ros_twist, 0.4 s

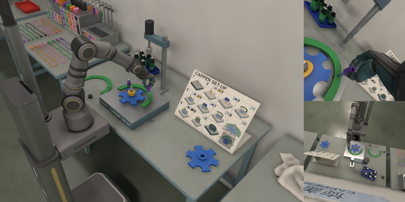R 498 -45 186, 0 0 -100, 100 -2 0, 14, tips 13 25 104, 20 51 105, 6 52 105. Base. Camera -339 -947 1082, 54 56 -63, 73 -69 1

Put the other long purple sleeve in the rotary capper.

twist: {linear: {x: 0.005, y: -0.007, z: -0.016}, angular: {x: -0.02, y: 0.01, z: 0.00}}
gripper: {position: 0.000}
thumb: {thumb_x: 0.000, thumb_y: 0.000, thumb_z: 0.000}
index: {index_x: 0.000, index_y: 0.000, index_z: 0.000}
middle: {middle_x: 0.000, middle_y: 0.000, middle_z: 0.000}
cmd_vel: {linear: {x: 0.000, y: 0.000}, angular: {z: 0.000}}
